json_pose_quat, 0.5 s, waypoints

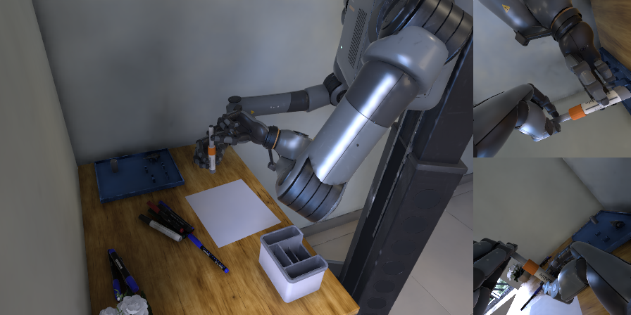R 436 6 92, -27 96 -10, 96 27 -5, 12, tips 17 31 123, 25 59 125, 6 60 124, -14 43 56. L 426 21 191, 84 54 0, -50 78 -36, 0, tips 17 -36 124, 25 -58 125, 6 -44 67, -13 -42 59. Base. Camera 306 766 625, 6 -83 -56, -99 -11 5
{"right": {"position": [0.436, 0.006, 0.092], "rotation": [0.546, -0.462, -0.579, -0.392], "gripper": 0.012, "thumb": [0.017, 0.031, 0.123], "index": [0.025, 0.059, 0.125], "middle": [0.006, 0.060, 0.124], "ring": [-0.014, 0.043, 0.056]}, "left": {"position": [0.426, 0.021, 0.191], "rotation": [0.704, -0.321, 0.629, 0.070], "gripper": 0.000, "thumb": [0.017, -0.036, 0.124], "index": [0.025, -0.058, 0.125], "middle": [0.006, -0.044, 0.067], "ring": [-0.013, -0.042, 0.059]}, "base": [0.000, 0.000, 0.000]}

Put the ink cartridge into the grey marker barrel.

{"right": {"gripper": 0.000, "thumb": [0.019, 0.047, 0.118], "index": [0.024, 0.049, 0.122], "middle": [0.006, 0.054, 0.122], "ring": [-0.013, 0.043, 0.056]}, "left": {"position": [0.426, 0.019, 0.178], "thumb": [0.019, -0.042, 0.123], "index": [0.023, -0.053, 0.124], "ring": [-0.014, -0.042, 0.059]}}
